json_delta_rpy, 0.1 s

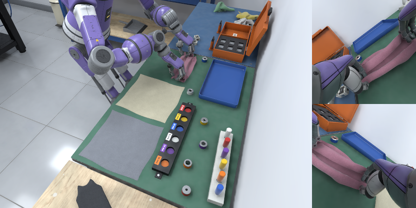R 474 -99 15, 1 0 -100, 100 0 1, 15, tips 16 36 122, 21 64 124, 4 67 124, -12 65 122. L 459 102 14, 2 0 -100, -100 0 -2, 13, tips 16 -36 122, 21 -62 124, 4 -65 124, -13 -63 122. Base. Camera 728 -946 731, -27 63 -73, 92 39 0

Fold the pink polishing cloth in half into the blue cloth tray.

{"right": {"position": {"x": 0.8, "y": 0.1, "z": -0.1}, "grip": 0.12, "ring": {"ring_x": 0.0, "ring_y": -1.2, "ring_z": 0.0}}, "left": {"position": {"x": 0.3, "y": 0.0, "z": 0.1}, "grip": 0.09, "index": {"index_x": 0.0, "index_y": 1.0, "index_z": 0.0}, "middle": {"middle_x": 0.0, "middle_y": 1.0, "middle_z": -0.4}}}
